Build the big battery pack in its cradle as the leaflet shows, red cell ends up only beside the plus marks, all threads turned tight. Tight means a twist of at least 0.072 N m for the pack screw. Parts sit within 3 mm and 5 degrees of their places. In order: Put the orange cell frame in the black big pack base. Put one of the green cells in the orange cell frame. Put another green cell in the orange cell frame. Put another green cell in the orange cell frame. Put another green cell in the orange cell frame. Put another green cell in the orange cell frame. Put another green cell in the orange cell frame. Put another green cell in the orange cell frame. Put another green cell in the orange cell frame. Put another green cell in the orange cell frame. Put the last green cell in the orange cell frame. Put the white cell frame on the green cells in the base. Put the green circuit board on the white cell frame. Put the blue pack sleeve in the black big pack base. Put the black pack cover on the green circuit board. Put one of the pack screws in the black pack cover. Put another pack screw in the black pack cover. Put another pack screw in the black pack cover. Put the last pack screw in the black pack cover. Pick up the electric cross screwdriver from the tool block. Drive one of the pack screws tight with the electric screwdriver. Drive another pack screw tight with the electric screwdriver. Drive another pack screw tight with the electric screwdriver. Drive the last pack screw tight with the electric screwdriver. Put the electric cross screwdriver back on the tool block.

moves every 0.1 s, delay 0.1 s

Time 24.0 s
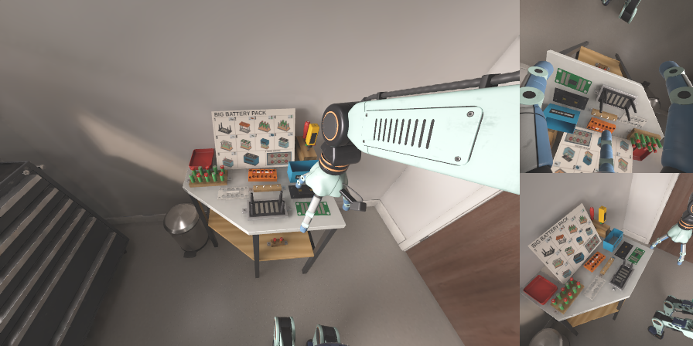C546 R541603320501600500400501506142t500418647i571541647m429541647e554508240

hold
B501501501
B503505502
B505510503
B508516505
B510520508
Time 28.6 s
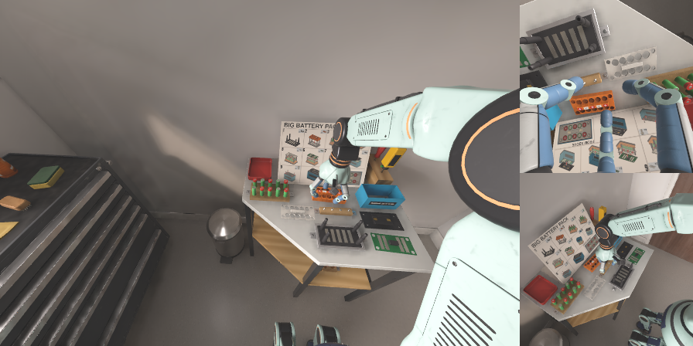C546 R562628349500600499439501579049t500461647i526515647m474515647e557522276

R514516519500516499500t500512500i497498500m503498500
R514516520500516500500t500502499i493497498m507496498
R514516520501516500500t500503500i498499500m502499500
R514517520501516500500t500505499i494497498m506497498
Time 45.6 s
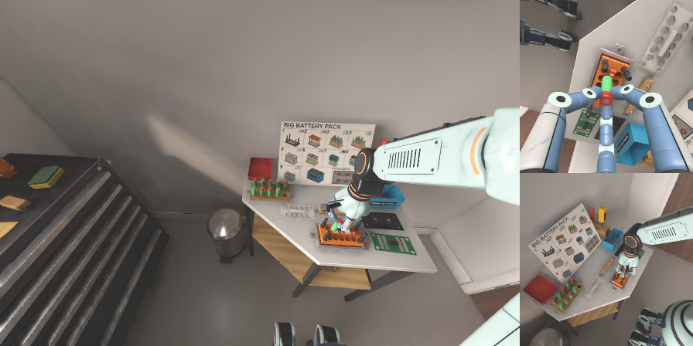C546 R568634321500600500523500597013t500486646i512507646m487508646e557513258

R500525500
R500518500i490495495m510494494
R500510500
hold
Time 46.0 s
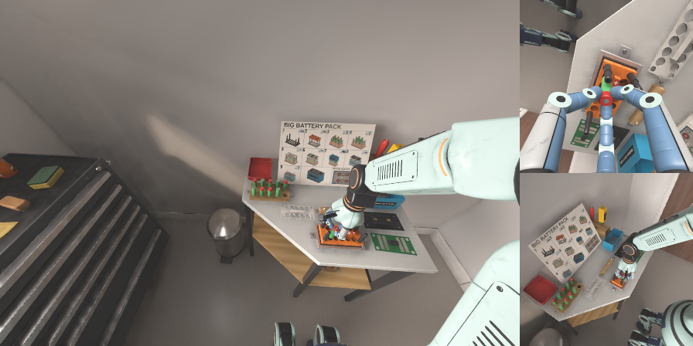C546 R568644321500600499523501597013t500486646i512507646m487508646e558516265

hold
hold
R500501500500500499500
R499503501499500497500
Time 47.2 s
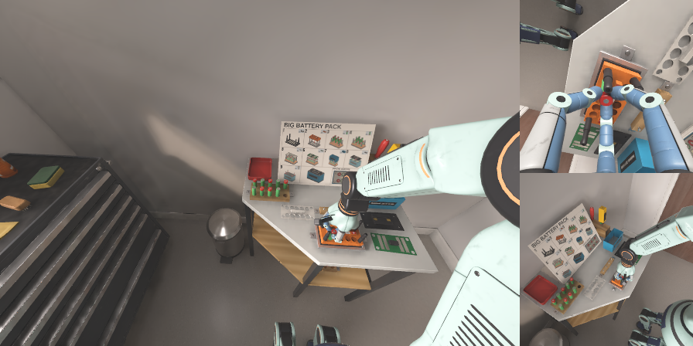C546 R568649321503600499523500597013t500486646i512507646m487508646e558517269

R500505500
R500503500t500507497i493495497m508495496
R500502500t500503499i497498499m503498499
Rt500499500i501500500m499500500
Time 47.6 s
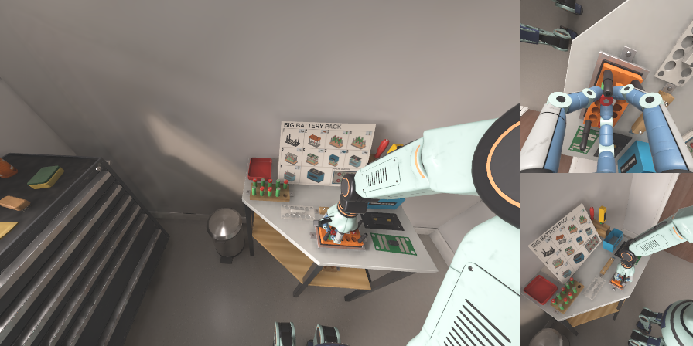C546 R568651321503600499523500597014t500485646i513507647m487508646e558518270

R501500500499500500500t500497500i502502500m497501500
Rt500496500i503502500m497502500
hold
Rt500498500i502501500m499501500
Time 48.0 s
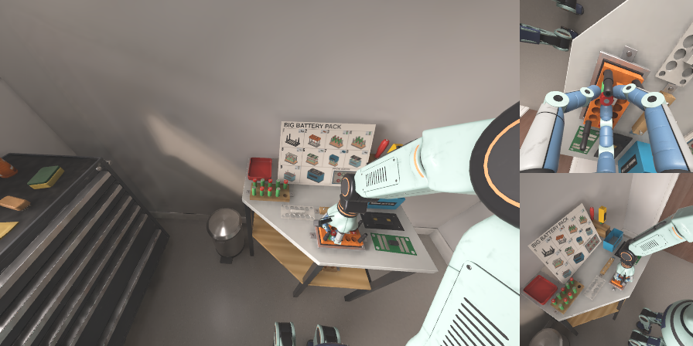C546 R568651321503600498523501597021t500481647i516509647m483510646e558518270

Rt500498500i502501500
Rm499500500
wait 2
R499489500
R499477502t500499500i501501500m499501500
R495471509
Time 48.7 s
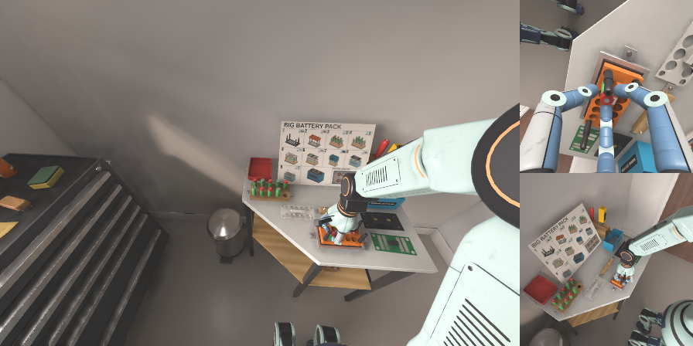C546 R568647321503600498523501597024t500479647i517510647m482510646e557516267

R489472519
R482481532
R477491542500500501500
R475498546
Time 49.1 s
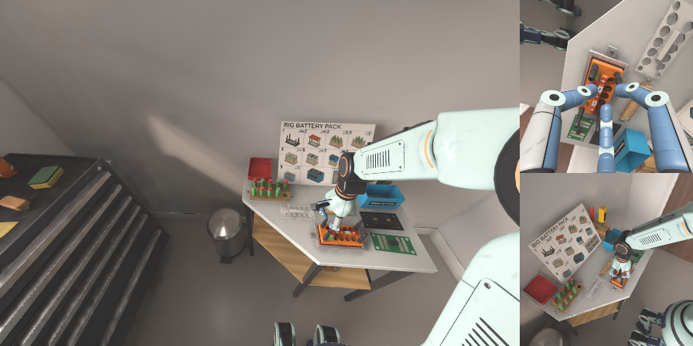C546 R562637332503600498523501597026t500479647i518511647m482511646e555518270

R475500546501500501500
R475501545
R474501545501500501500
R474501545
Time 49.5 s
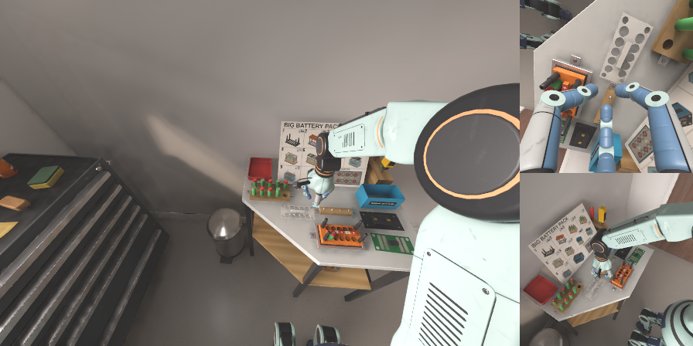C546 R551637352502600498523501597026t500479647i518511647m482511646e552526283

R475501546502500502500
R475502545
R475504544
R477511541
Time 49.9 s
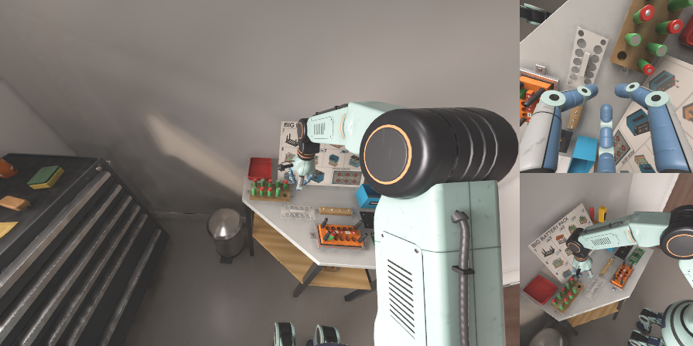C546 R540637373501600499523501597027t500479647i518511647m482511646e547539297

R481519534501500501500
R489527521
R496530508
R499525502
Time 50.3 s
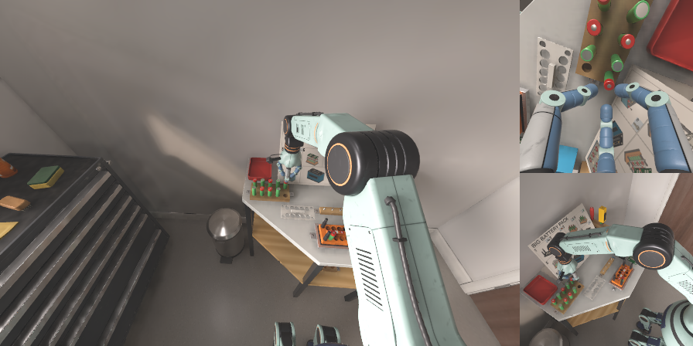C546 R533647385500600499524501597027t500479647i518511647m482511646e544552306

R500517500
R500509499
R500503500
hold
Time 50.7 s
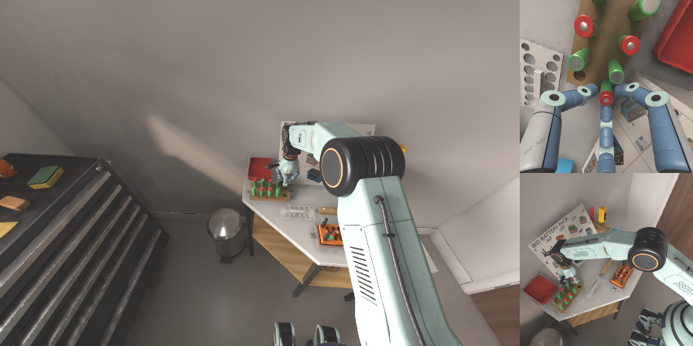C546 R533653385500600500524500597027t500479647i518511647m482511646e543554307

Rt500505500i496497500m504498500
hold
Rt500505500i496497500m504498500
Rt500505500i495497500m504497500
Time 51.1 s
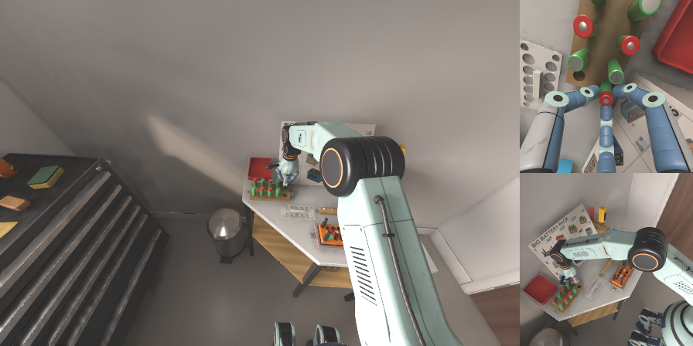C546 R533653385500600500524500597018t500483647i515508647m485509647e543554307

Rt500505500i495497500m504497500
Rt500501500i497499500m500499500
Rt500503498i495497497m505497497
Rt500507496i491495494m509495494
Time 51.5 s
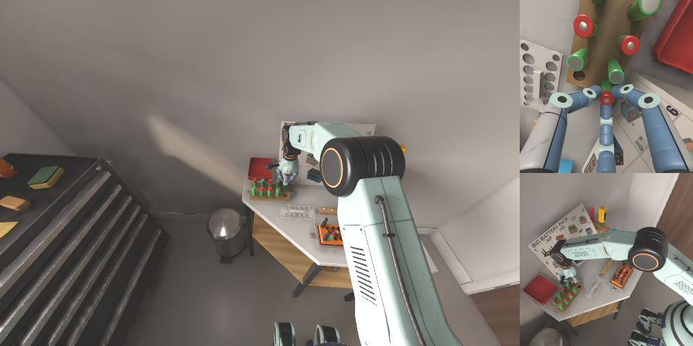C546 R533653385500600500524500597015t500485647i513507647m485508647e543554307

Rt500508496i491494494m511494494
Rt500506497i493496496m508496496
hold
hold
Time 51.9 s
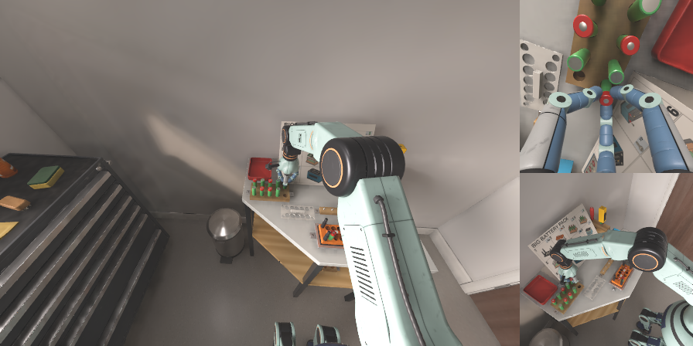C546 R533653385500600500524500597014t500485646i513507646m486508646e543554307

R500489500
R501477499
R504468496500499500500
R508464491500498500500
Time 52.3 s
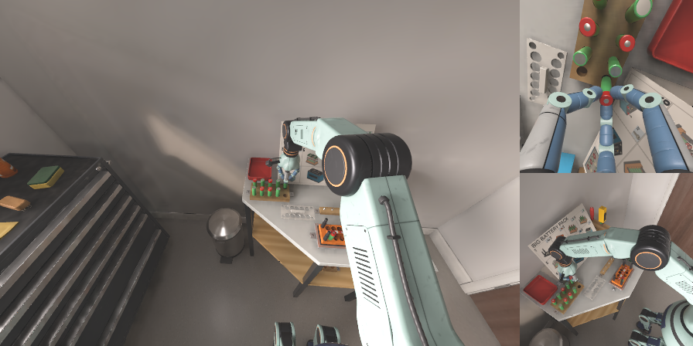C546 R534645384500600500523500597014t500485646i513507646m486508646e544549304

R518472480500497500500
R527484469500495500500
R533492463499494500500
R534498462499494500500t500507497i491495495m509495496
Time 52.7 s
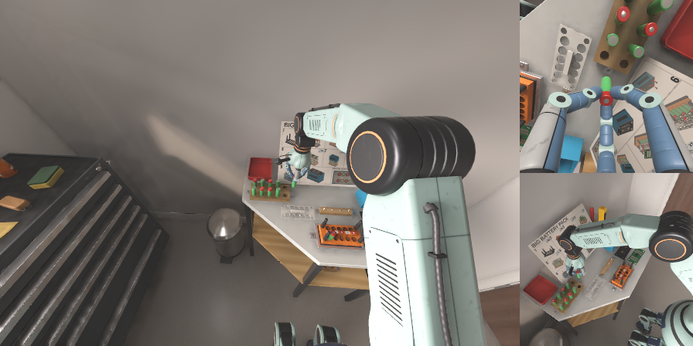C546 R544636372500600500516500599014t500485646i513507646m486508646e550536294

R534500462500494500500t500508496i490494494m510494495
R534500461500495499500t500509496i489494494
R534500462499495499500
R535501462499494500500
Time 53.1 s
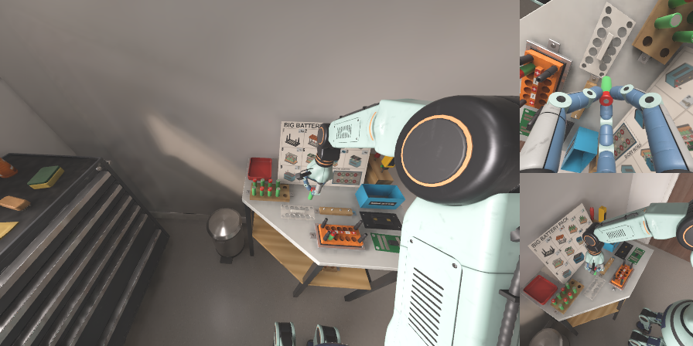C546 R559636355500600501508499600013t500486646i512507646m486508646e556525282

R535501462499494500500m511494494
R534500461499494499500
R533500462499494499500
R533500462499494500500
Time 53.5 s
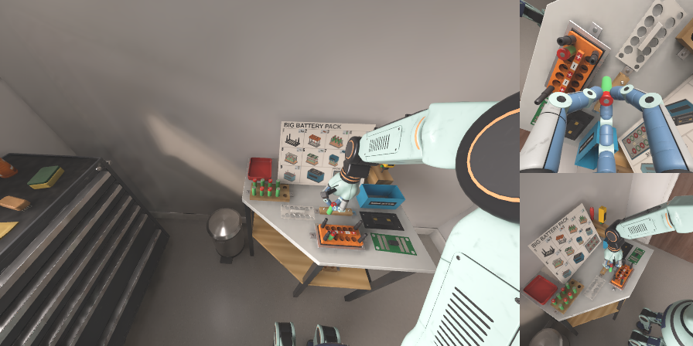C546 R574637338500600500498500600013t500486646i512507646m487508646e560519271

R533501464499494500500
R531503467500495499500
R524507473500496499500
R518511479499497499500
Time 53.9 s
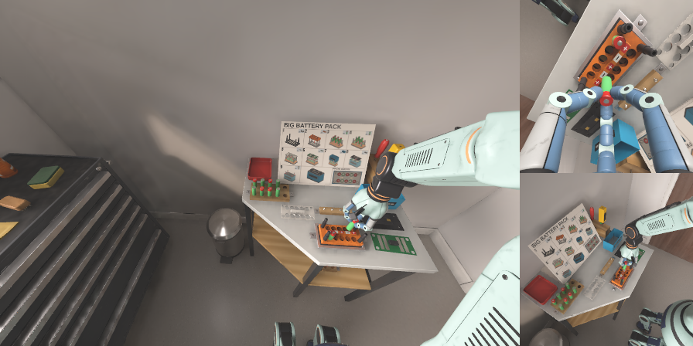C546 R587638323499600501490499600013t500486646i512507646m487508646e563516264

R511515488
R505515495
R502509498
hold
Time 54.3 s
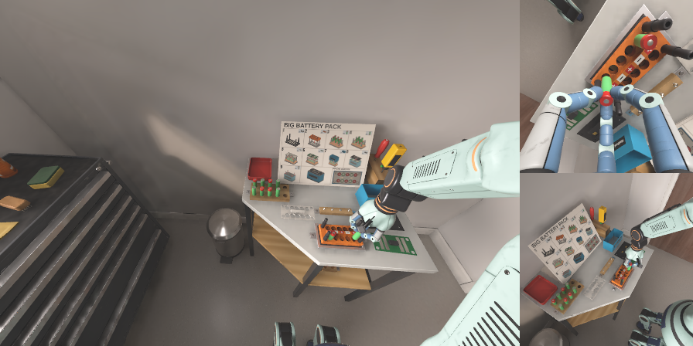C546 R590644319500600500489500599013t500486646i512507646m487508646e565517266

hold
R500500500500499500500
hold
hold
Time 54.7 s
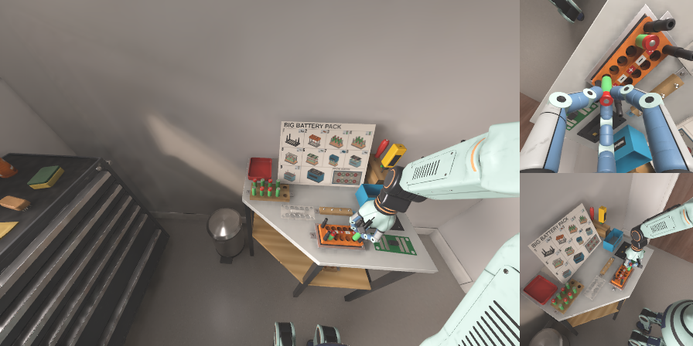C546 R590644319500600500488500599013t500486646i512507646m487508646e565517266

hold
R500502500
R499505500
R499506500
R500505500
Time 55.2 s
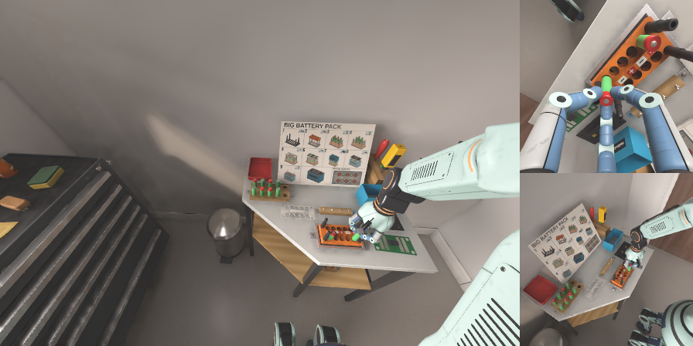C546 R590645319500600500488500599013t500486646i512507646m487508646e565518267

R500505500
R500505500
R500505500
R500506500
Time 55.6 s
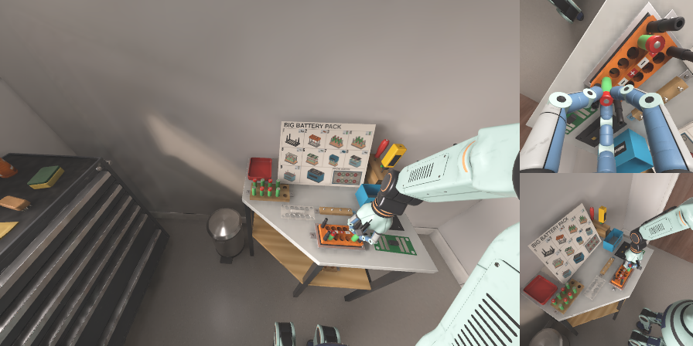C546 R590648320500600500488500599013t500486646i512507646m487508646e566518269

R500506500
R500505500
R500504500
R500503500t500505498i494496497m507496497
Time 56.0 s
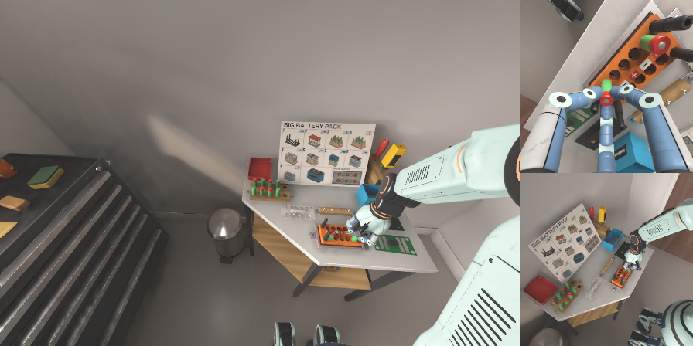C546 R590650320500600500488500599013t500486646i512507646m487508646e566519271

Rt500501499i498499499m502499499
Rt500499500i501501500m499501500
Rt500497500i503502500m497502500
Rt500496500i503502500m497502500
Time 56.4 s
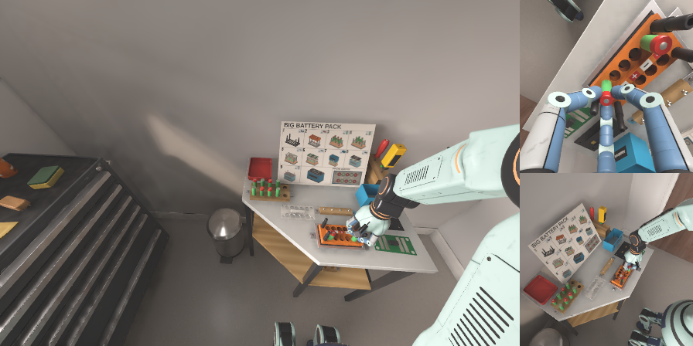C546 R590650320500600500488500599017t500484647i514508647m485509647e566519271

hold
Ri502501500
Rt500499500i502501500
Rt500499500
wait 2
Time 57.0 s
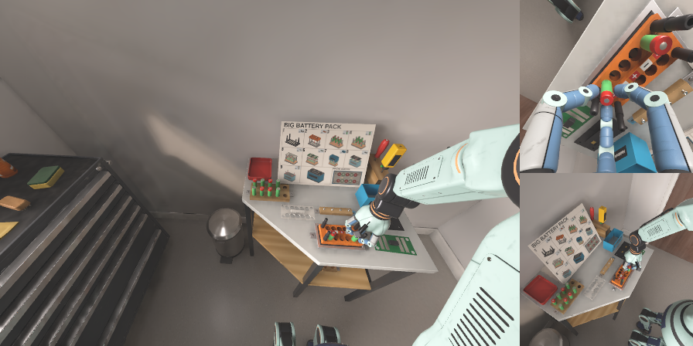C546 R590650320500600500488500599024t500480647i517510647m483510647e566519271

R500489500
R498477501t500499500i501501500m499500500
R488475508
R476480517t500499500
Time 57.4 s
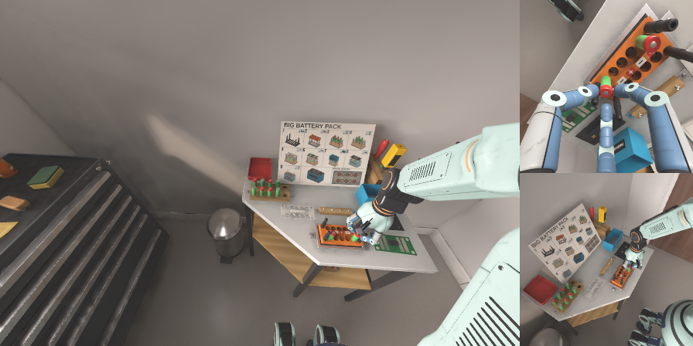C546 R588643321500600500488500599025t500479647i518511647m482510647e564517266

R466489526
R458496531
R455499532
R455500532
